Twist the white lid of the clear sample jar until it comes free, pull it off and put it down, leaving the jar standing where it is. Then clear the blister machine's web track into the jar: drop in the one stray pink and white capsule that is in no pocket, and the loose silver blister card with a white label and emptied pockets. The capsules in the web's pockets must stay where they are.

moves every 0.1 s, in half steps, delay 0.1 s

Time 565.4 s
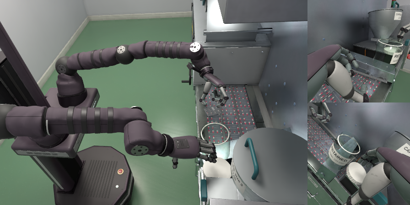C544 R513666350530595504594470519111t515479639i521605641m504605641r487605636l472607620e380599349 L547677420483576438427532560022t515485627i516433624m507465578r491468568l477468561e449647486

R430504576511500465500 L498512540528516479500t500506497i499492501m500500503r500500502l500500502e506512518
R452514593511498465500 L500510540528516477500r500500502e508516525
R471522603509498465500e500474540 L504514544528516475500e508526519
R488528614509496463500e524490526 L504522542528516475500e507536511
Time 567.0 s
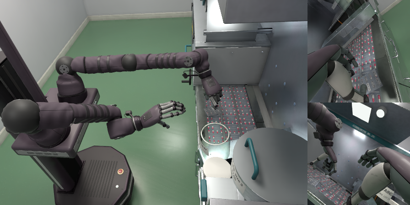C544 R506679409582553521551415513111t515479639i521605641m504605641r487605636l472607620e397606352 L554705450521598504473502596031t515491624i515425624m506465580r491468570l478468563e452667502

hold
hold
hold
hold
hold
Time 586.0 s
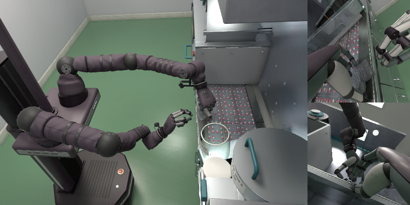C544 R527717442597500525500400500020t515524639i524559640m506560640r491532570l478532562e437676375 L546718446512599503471500596030t515485623i513419627m507462565r491463557l477465552e451670510

Lt500501500
Ll500500501
Lt500499500r499500500l501500500
Lm500500499r500499499
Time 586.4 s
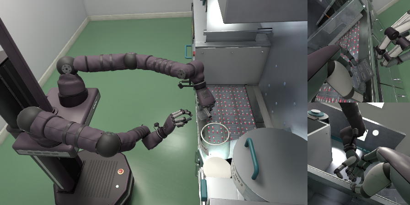C544 R526717442597500525500400500020t515524639i524559640m506560640r491532570l478532562e437675374 L546718446512599503469501595031t515486623i512418627m507463567r491464559l477465553e451671512

L462504477l500499499
L494496499500500500500t500499498i503515493m500499499
R496496498 Lr500500499
hold
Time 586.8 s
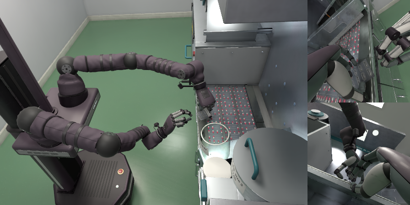C544 R526717441597500524500400500020t515524639i524559640m506560640r491532570l478532562e436675374 L546718445512599503466501594028t515484622i513420626m507462566r491463558l477464552e451671511

Lt500499500i503513495
R500500502 L490494501
hold
R498498502 Lm500500499
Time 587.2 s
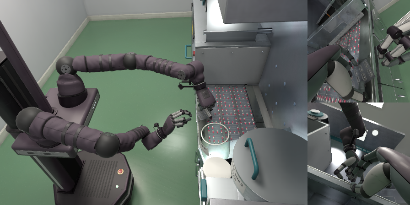C544 R526717441597500525500400500020t515524639i524559640m506560640r491532570l478532562e436676374 L546718445512599504467500594025t515483622i514424624m507462566r491464557l477464552e451670511

L492496501
Lt500498499i500503500m500501500r500500501l500501500
L500500498t500501500i500498501m500502506r500502506l500502504
L502498498t500506501i499493504m500503509r500504508l500502505
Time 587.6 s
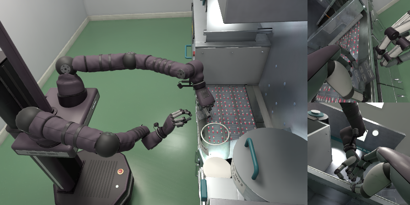C544 R526717442597500525500400500020t515524639i524559640m506560640r491532570l478532562e436676375 L545718446512599503469501595020t515483621i516433621m507463567r491464559l477465553e451670511

L502494498500508502500t500509504i499491505m500502509r500503508l500502505
L502492500500518504500m500500506l501502505
L500496500500518504500i500496503
Lm500500503r500500502l501501503
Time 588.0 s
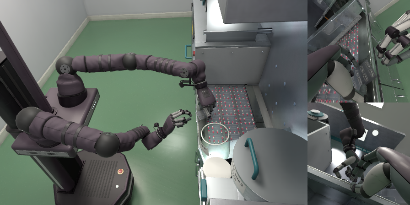C544 R526717441597500525500400500020t515524639i524559640m506560640r491532570l478532562e436676374 L546717445510599502476500597032t515491625i515424626m507465576r491467567l478468560e451668505

L496496500500504500500m500500503r500501503l500500502
Ll500500502
hold
Lm500500501r500500501
L496500500500496500500t500500499i500500499
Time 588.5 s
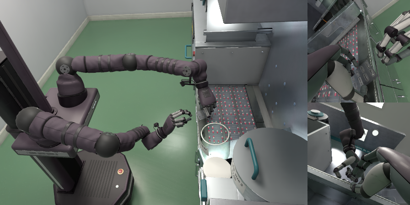C544 R526717441597500525500400500020t515524639i524559640m506560640r491532570l478532562e437676374 L546717445510599502478500597032t515492625i515424626m507465579r491468570l478468562e452668504

L496502498500490500500
L496502498500490500500
L496502500
hold
